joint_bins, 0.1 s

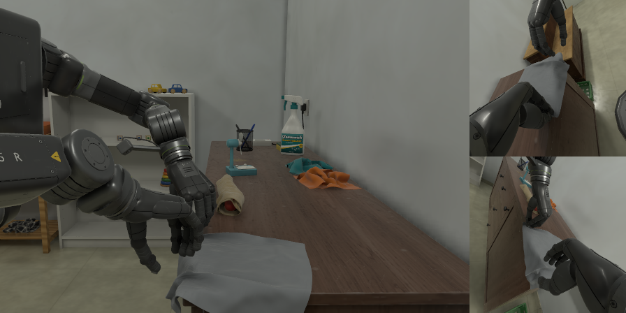R joints 61 65 -87 133 32 -36 37, 361 -116 849, 18 16 -97, 61 75 24, 34, tips 15 23 124, 21 71 125, 4 71 125, -12 72 121, -27 74 109. L joints 62 45 -83 122 48 -54 23, 380 62 821, 4 3 -100, -53 85 0, 0, tips 9 -42 124, 18 -48 125, 3 -49 126, -12 -47 122, -28 -49 109. Torso joints 278. Base. Camera 443 -668 1108, 4 98 -18, 100 -4 1

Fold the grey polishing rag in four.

131 126 128 124 133 129 124 90 128 128 128 128 128 128 128 128 128 128 128 128 128 128 128 130 127 128 123 132 130 124 0 128 128 128 128 128 128 128 128 128 128 128 128 128 128 128 128 122 128 128
